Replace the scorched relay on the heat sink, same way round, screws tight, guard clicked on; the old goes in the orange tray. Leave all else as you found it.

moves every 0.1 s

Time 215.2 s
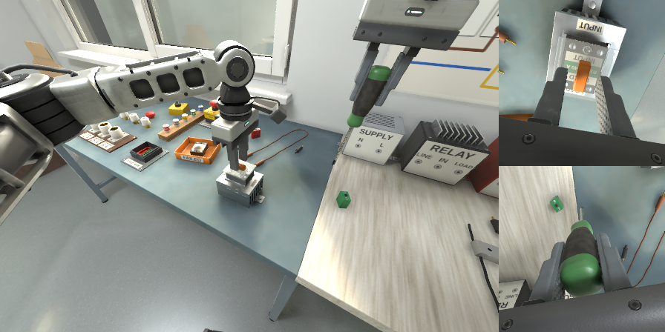C542 R546531330491600501407491537029e596488274 L492572337501600500452501412030e424527313 E506542

R450514491505490525500 L504462492497493486526e483489494
R446514490506489527500 L505458488495489479500
R445514489507489527500 L506457484494487474500
R447513489508490526500e512523504 L507457483492486472500
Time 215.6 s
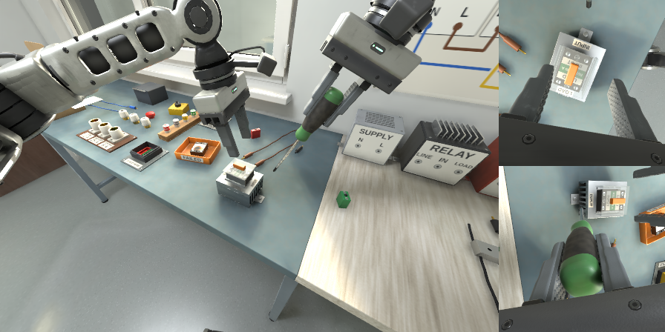C542 R524538325455589505413455520029e602498275 L494554332530595497466507406056e414525309 E506542

R456510491508492522500e509520504 L507457483490487472500
R469506494506494516500e505515504 L507457484489488473500
R483503497504496510500 L505463487491490477500
R493501499 L503475490493493484500
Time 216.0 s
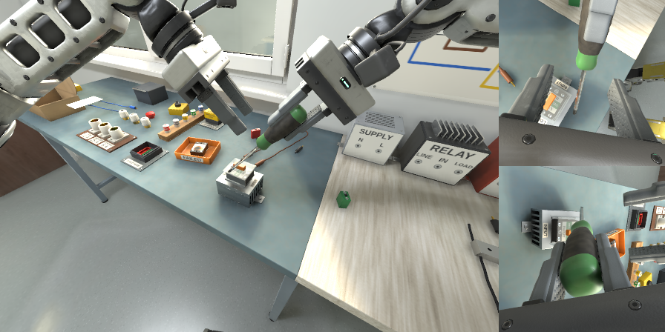C542 R510541323434575507426434508029e605504277 L497537325564576493486503401056e403528303 E506542

R499500500500500501500 L505488494496497491500
L508501497498499497500
L513512499
R500500500 L520521498
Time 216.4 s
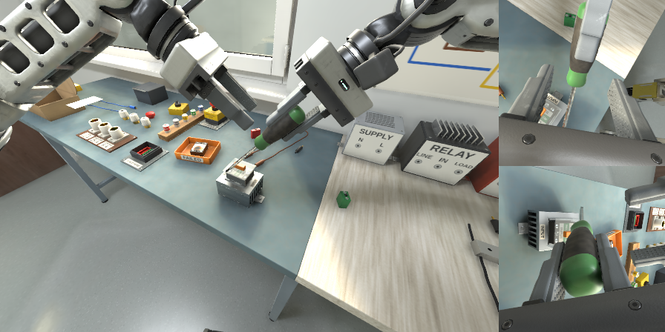C542 R510541323433574507426433508029e605504277 L500536323570571493490500401056e402530303 E506542

L523523497
L520521498e508505505
L515516498
L510510499
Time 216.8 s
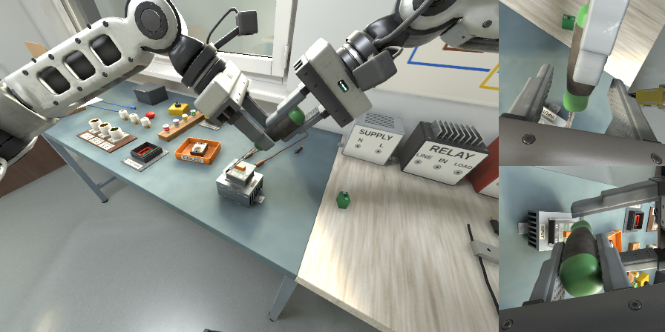C542 R509541322433574507426433508029e605504277 L508545322570571493490500401056e406533305 E506542

L505506499500500500460
L502502500500500500460
L500500500500500500460
L500499500500500500469
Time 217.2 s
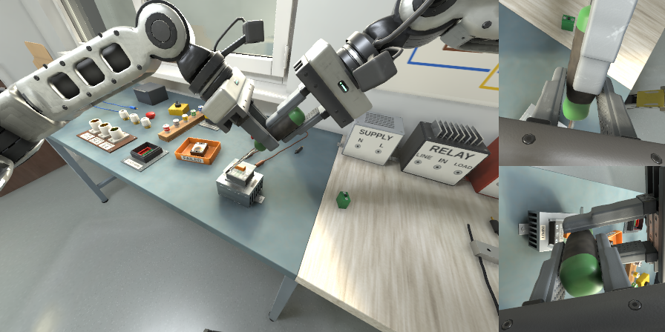C542 R509541322433574507426433508029e605505277 L510546322570571493490500401031e407534306 E506542

hold
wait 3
R500500500500500500525
hold
hold
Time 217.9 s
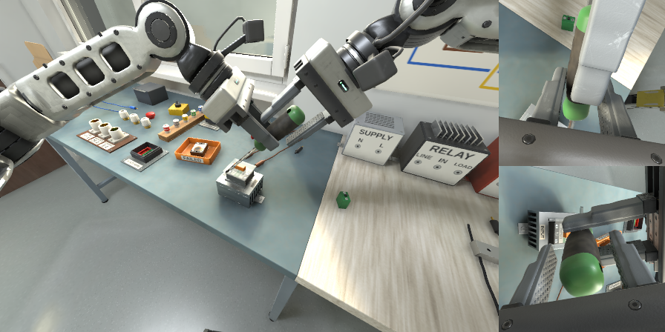C542 R509541322433574507426433508054e605505277 L510546322570571493490500401031e407534306 E506542

L500500500
R502498500
R506494499
R514485499
